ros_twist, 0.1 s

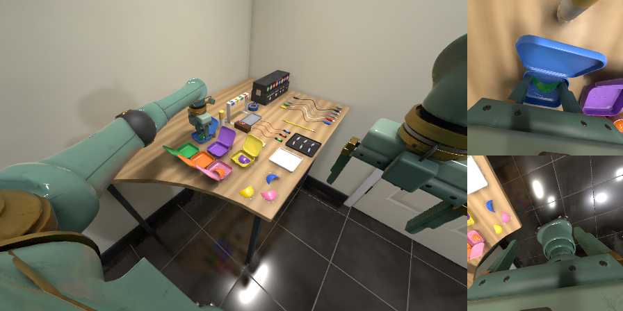R 428 -77 237, 0 0 -100, -28 -96 0, 110. L 633 477 14, 1 -1 -100, -29 -96 0, 56. Camera 187 42 478, 61 37 -70, 52 -86 0

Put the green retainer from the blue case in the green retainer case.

right_twist: {linear: {x: 0.000, y: 0.001, z: 0.000}, angular: {x: 0.00, y: 0.00, z: 0.00}}
right_gripper: {position: 0.110}
left_twist: {linear: {x: -0.001, y: 0.001, z: -0.003}, angular: {x: -0.01, y: 0.02, z: 0.04}}
left_gripper: {position: 0.053}
